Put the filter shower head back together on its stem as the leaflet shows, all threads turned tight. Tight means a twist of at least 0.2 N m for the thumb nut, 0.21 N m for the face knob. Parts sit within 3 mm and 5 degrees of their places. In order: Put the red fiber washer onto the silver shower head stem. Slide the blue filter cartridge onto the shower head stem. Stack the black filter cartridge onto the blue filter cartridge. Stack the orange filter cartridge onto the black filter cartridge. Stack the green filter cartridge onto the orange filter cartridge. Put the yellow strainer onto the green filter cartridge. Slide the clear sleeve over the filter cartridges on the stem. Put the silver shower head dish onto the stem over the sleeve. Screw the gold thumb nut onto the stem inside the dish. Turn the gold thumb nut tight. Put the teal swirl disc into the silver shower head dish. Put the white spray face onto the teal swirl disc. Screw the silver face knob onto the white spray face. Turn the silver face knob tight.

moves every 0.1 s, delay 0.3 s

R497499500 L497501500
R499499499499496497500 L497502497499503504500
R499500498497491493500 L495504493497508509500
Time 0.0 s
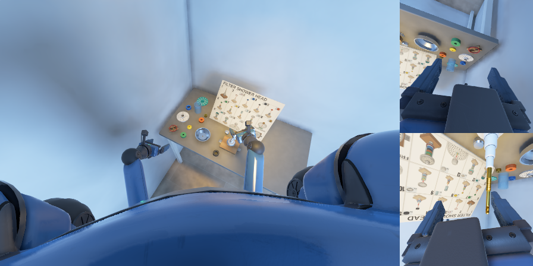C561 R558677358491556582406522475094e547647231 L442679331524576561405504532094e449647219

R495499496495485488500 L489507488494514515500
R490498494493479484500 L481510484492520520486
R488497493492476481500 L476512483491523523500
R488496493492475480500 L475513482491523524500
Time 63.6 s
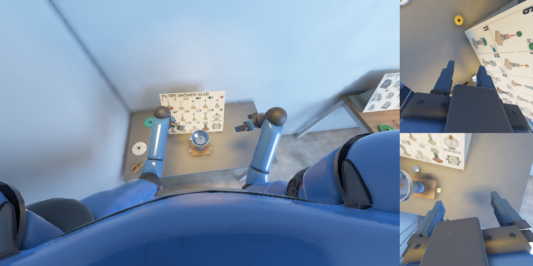C561 R560657348480590539589500545094e554648261 L447688360495599515543489590047e446642271

L474511512495468495500
L475514511495469495500
L478525510496475497500
L483534508497483498500
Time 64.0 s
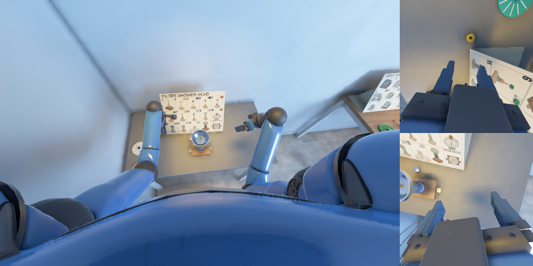C561 R560657348480590539589500545094e554648261 L436693365497600505500495600047e442637282

L491535504499491499500
L497530501
L500518500
hold
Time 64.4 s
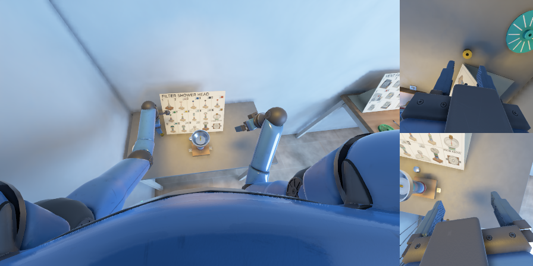C561 R560657348480590539589500545094e554648260 L429708368500600500472500596047e438631291

hold
hold
L500512500
L500524500
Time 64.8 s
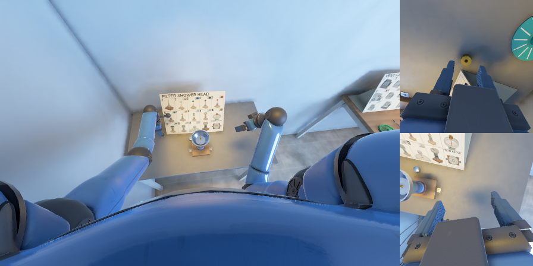C561 R560657348480590539589500545094e554648261 L429711369500600500472500596047e438631292

L500525501
L500521500500500500468
L500512500
hold
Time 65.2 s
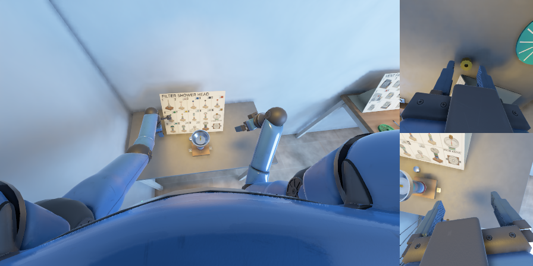C561 R560657348480590539589500545094e554648260 L429720369500600500472500596047e437627296

hold
hold
hold
L500498500
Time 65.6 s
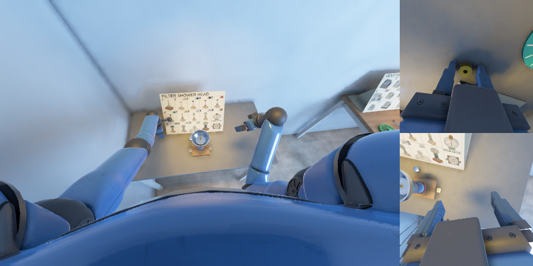C561 R560657348480590539589500545094e554648261 L429722369500600500472500596025e437624299

L500487500
L501473500
L505460498
L512451497
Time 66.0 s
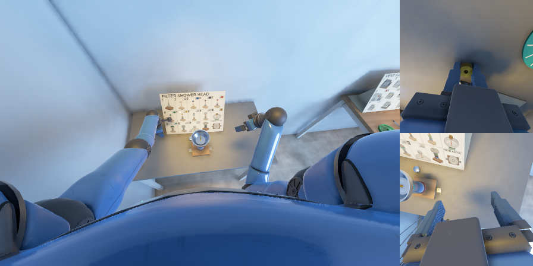C561 R560657348480590539589500545094e554648260 L429720369500600500472500596025e437627297

L526452496501497499500
L539458496502494498500
L548464495503493497500
L552467494503493497500
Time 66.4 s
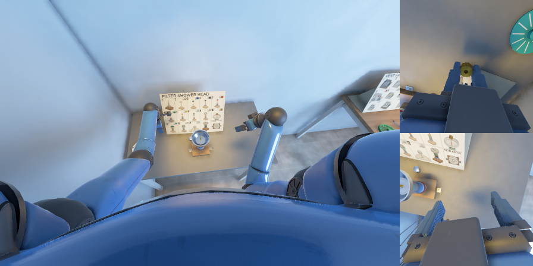C561 R560657348480590539589500545094e554648261 L437698368500600502469498595025e441634288

L552469494503493498500
L552470494503493498500
L552470494503493497500
L553469494503493497500
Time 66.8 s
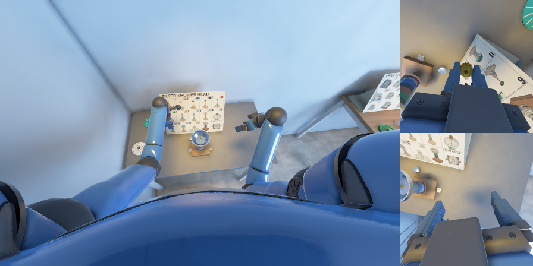C561 R560657348480590539589500545094e554648261 L459684365503600508459494591025e448637282

L552469495504493498500
L549470495504493498500
L541476496502494498500
L530482497502496498500
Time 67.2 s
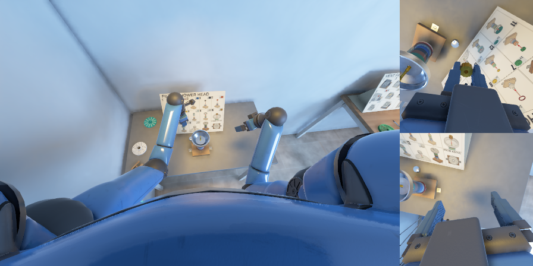C561 R560657348480590539589500545094e554648261 L482670363505599514449491586025e456637282

L515491498501498499500
hold
hold
L499499500
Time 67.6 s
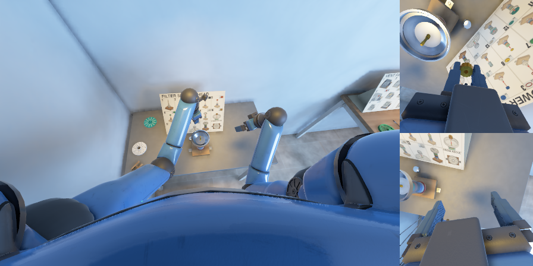C561 R560657348480590539589500545094e553648261 L493664362506598516444490582025e462635283

B499500500
B490500500
B476500500
B460501500
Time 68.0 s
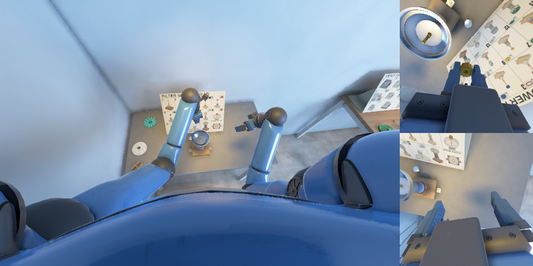C561 R560657348480590539589500545094e554648260 L493664362506599516444490583025e462635283

B451501500
L501495491 B448501500
B454501500
B466501500
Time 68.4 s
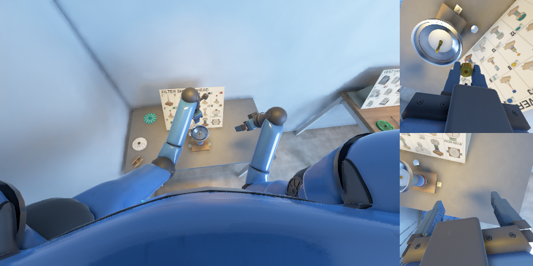C561 R560657347480590538589500545094e554648259 L493664361506599515444491583025e462635281

B484500500
hold
hold
hold
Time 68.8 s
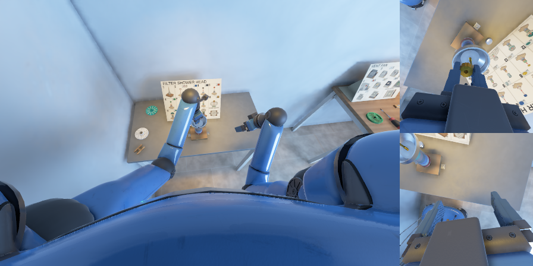C560 R559656349480589540589500545094e553649264 L493663363506598517445489582025e461635286

hold
hold
hold
hold
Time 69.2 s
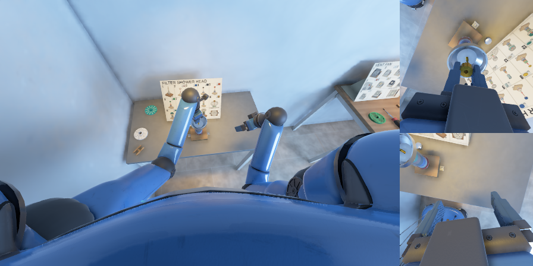C561 R560657347480590539589500545094e554648259 L493664361506599516444490583025e462635281

hold
hold
L500501502499500500500
L501500502496500502500
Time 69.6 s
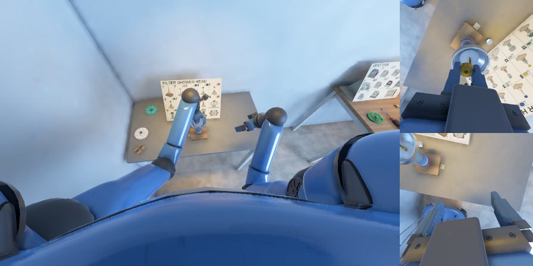C561 R560657348480590539589500545094e554648261 L493664362506598516445490583025e462635283

L503501504492500503500
L506505510490500504500
L508509517490500504500
L508511519494500502500
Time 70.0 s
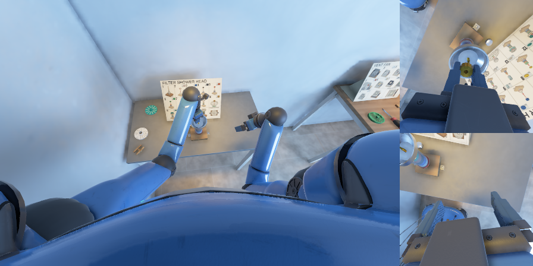C561 R560657348480590539589500545094e554648261 L493665363504599510445494583025e464632287

L506510516
L503506508500500500500
hold
hold
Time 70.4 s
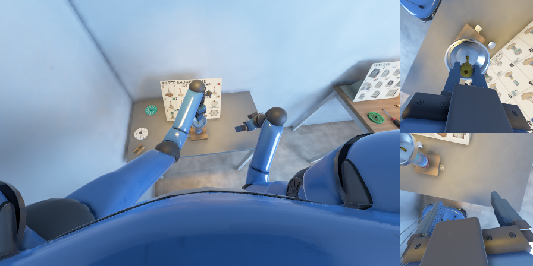C561 R560657348480590539589500545094e553648260 L496669370500600500445500583025e467623296

hold
hold
L500500501
L500503500
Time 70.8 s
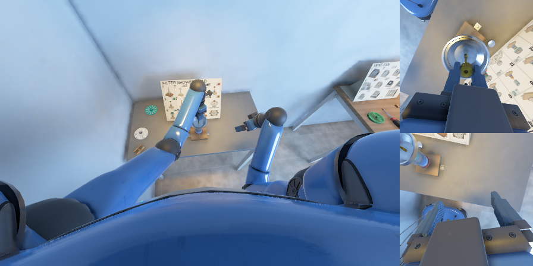C561 R560657348480590539589500545094e554648261 L497669371500600500445500583025e468622298

L500509499
L500512498
L500512498
L500511499
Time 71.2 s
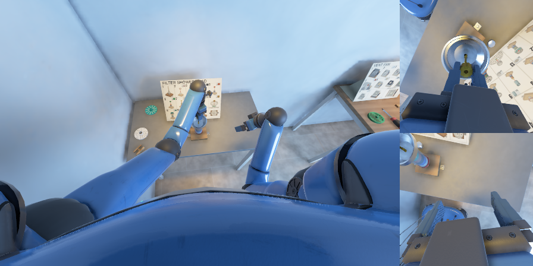C561 R560657348480590539589500545094e554648260 L497672370500600500445500583025e468623297

L500510500
L500509500
L500509500
L500508500
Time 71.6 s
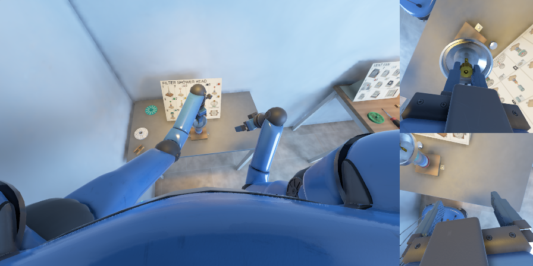C561 R560657348480590539589500545094e554648260 L497677370500600500445500583025e467623296

L500508500
L500508500
L500509500
L500507500
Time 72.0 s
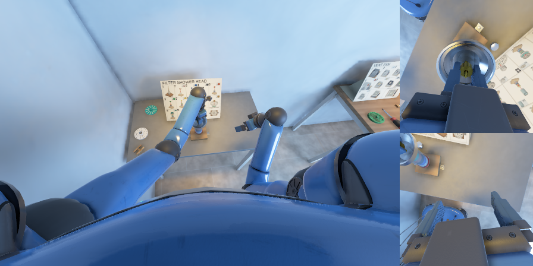C561 R560657348480590539589500545094e554648261 L497681370500600500445500583025e467623296

L500503500
hold
hold
L500501500500524500500
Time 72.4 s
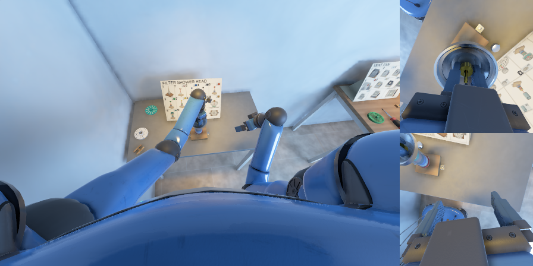C561 R560657348480590539589500545094e554648261 L497683370500600500445500583025e467623296

L500501500500547500500
L500501500500554500500
L500501500500554500500
L500501501500555500500
L500501501500556500500
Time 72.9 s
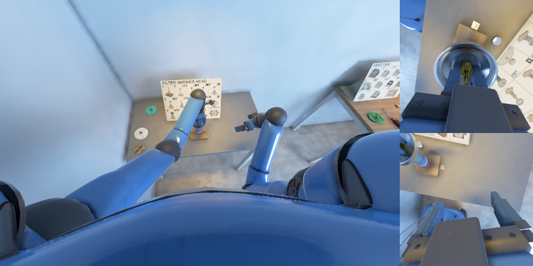C561 R560657348480590539589500545094e554648261 L497683370500600500486500599025e467623296

L500501501500555500500
L500501501500555500500
L500501501500555500500
L500501501500555500500
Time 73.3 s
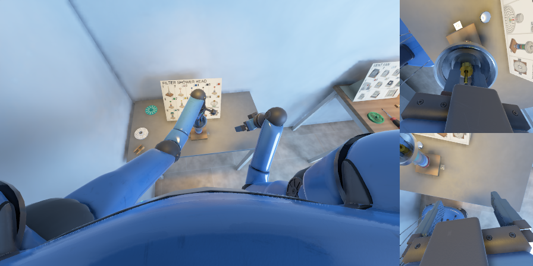C561 R560657348480590539589500545094e554648261 L497683370500600500564500577025e467623296

L500501501500555500500
L500501501500555500500
L501501501500555500500
L501501501500555500500
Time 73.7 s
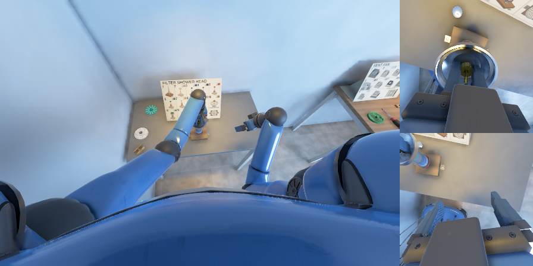C561 R560657348480590539589500545094e554648261 L497683370500600500600500495025e467624296

L501501501500555500500
L501501501500555500500
L501501501500555500500
L501501501500556500500
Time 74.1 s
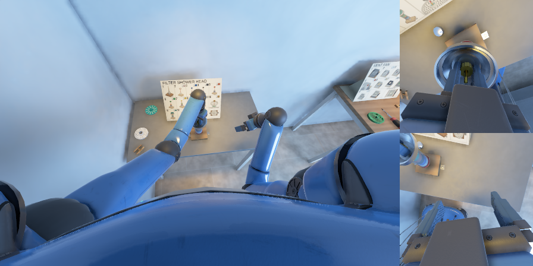C561 R560657348480590539589500545094e554648261 L497683370500600500564500423025e468624296

L501501501500556500500
L501501501500555499500
L501501501500555499500
L501501500500555500500
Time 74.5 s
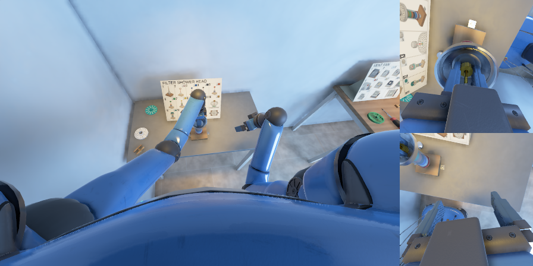C561 R560657348480590539589500545094e554648261 L497683370499600500496500400025e467624296

L501501500500555500500
L501501500500555500500
L501501500500555500500
L501502500500551500510
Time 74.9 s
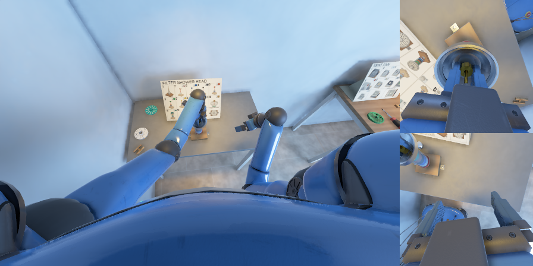C561 R560657348480590539589500545094e554648261 L497683370500600500424500435025e467624296

L501502500500533500500
hold
hold
L500500500500501500500
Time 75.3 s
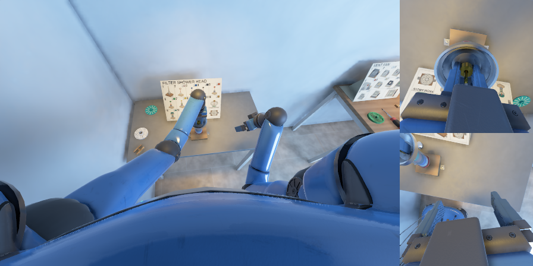C561 R560657348480590539589500545094e554648261 L497684370500600500400500508028e467624296

hold
hold
hold
hold
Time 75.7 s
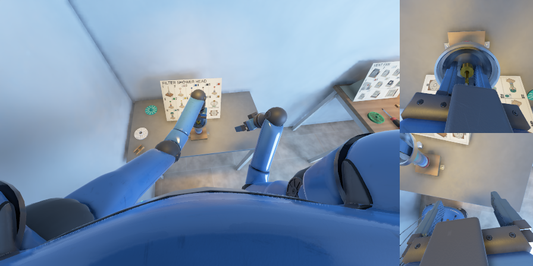C561 R560657348480590539589500545094e554648260 L497684370500600500401500511035e467624296

hold
L500499500500475500500
L500499500500451500500
L500499500500443500500
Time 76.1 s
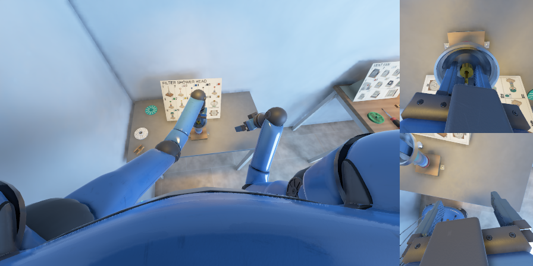C561 R560657348480590539589500545094e554648261 L497684370500600500400500506035e467624296

L500499500500442500500
L500499499500442500500
L500499499500442500500
L500500500500442500500
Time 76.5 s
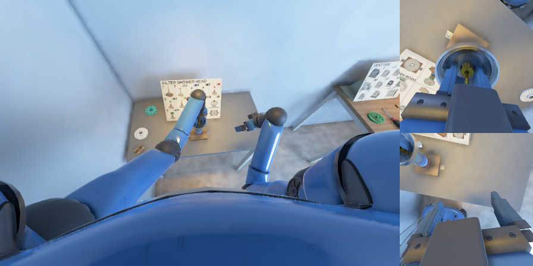C561 R560657348480590539589500545094e554648261 L497684370500600500423500436035e467623296

L500499500500442500500
L499499500500443500500
L499499499500443500500
L500499499500442500500
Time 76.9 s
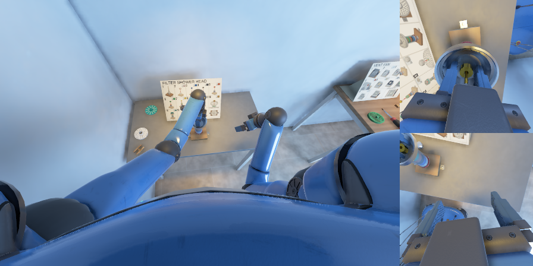C561 R560657348480590539589500545094e554648261 L497683370500600500501500400035e467624296

L500499500500442500500
L500500500500442500500
L500500500500442499500
L500500500500442499500
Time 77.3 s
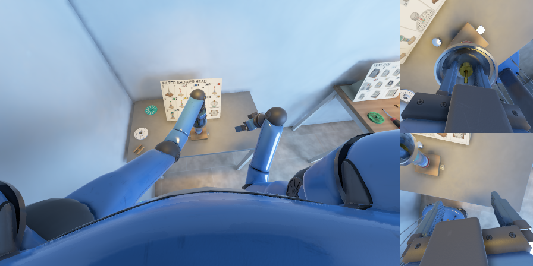C561 R560657348480590539589500545094e554648261 L497683370500600500578500437035e467624296

L500499500500442500500
L500499499500442500500
L500500499500442500500
L500500500499443500500
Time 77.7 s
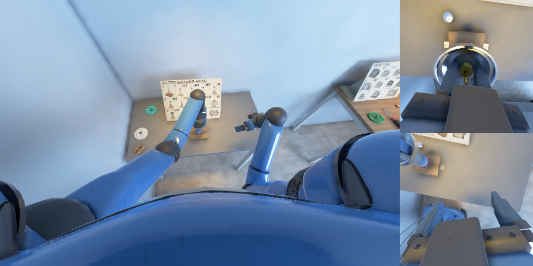C561 R560657348480590539589500545094e554648261 L497683370500600500595500531035e467624296

L500499501500443500500
L500500500500442500500
L500500499500442500500
L500499500500442500500
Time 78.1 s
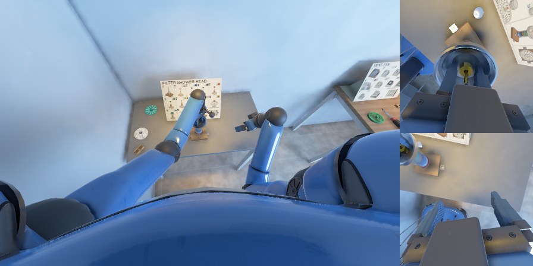C561 R560657348480590539589500545094e554648261 L497683370500600500547500588035e467624296

L500500500500442500500
L500500500500442500500
L500500500500446500480
L500499499500467500500
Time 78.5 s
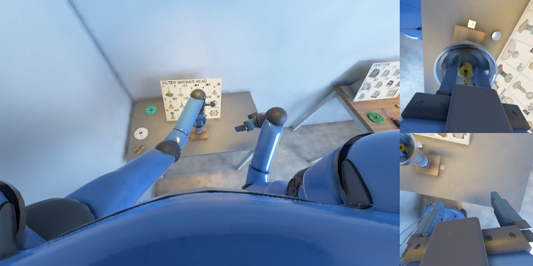C561 R560657348480590539589500545094e554648261 L497683370500600500461500592035e467624296

L500499499500488500500
L500500500
hold
hold
